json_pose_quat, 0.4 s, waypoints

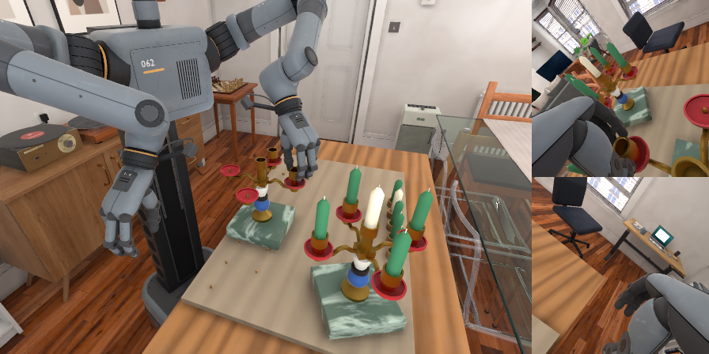R 417 -299 179, 0 0 -100, 37 -93 0, 49, tips 16 14 123, 27 80 125, 6 80 124, -13 40 67. L 527 45 216, 1 2 -100, -95 31 -1, 27, tips 17 -22 124, 25 -68 124, 6 -64 123, -14 -43 57. Base. Camera 869 -440 567, -57 63 -53, 75 67 -1
{"right": {"position": [0.417, -0.299, 0.179], "rotation": [0.001, -0.982, -0.188, 0.002], "gripper": 0.049, "thumb": [0.016, 0.014, 0.123], "index": [0.027, 0.080, 0.125], "middle": [0.006, 0.080, 0.124], "ring": [-0.013, 0.040, 0.067]}, "left": {"position": [0.527, 0.045, 0.216], "rotation": [0.010, -0.586, 0.810, 0.004], "gripper": 0.027, "thumb": [0.017, -0.022, 0.124], "index": [0.025, -0.068, 0.124], "middle": [0.006, -0.064, 0.123], "ring": [-0.014, -0.043, 0.057]}, "base": [0.000, 0.000, 0.000]}

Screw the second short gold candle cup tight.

{"right": {"position": [0.417, -0.300, 0.179], "thumb": [0.017, 0.014, 0.123], "middle": [0.006, 0.079, 0.125]}, "left": {"position": [0.529, 0.044, 0.217], "rotation": [0.004, -0.846, 0.533, -0.003], "gripper": 0.033, "index": [0.025, -0.070, 0.124], "middle": [0.006, -0.070, 0.124], "ring": [-0.014, -0.042, 0.062]}}
